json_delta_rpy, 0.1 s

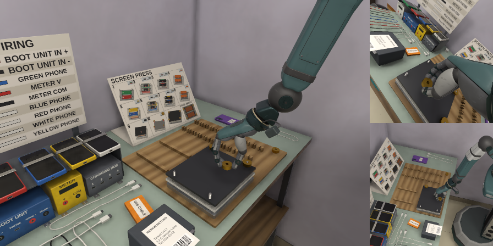R 436 288 149, -5 11 -99, 90 44 0, 22, tips 15 25 124, 24 63 125, 7 62 125. Base. Camera 82 735 563, 68 -57 -46, -63 -77 1

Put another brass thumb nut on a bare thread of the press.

{"arm": {"position": {"x": -1.9, "y": 18.1, "z": -8.7}, "rotation": {"roll": -0.3, "pitch": 0.3, "yaw": 1.8}, "grip": 0.07}}
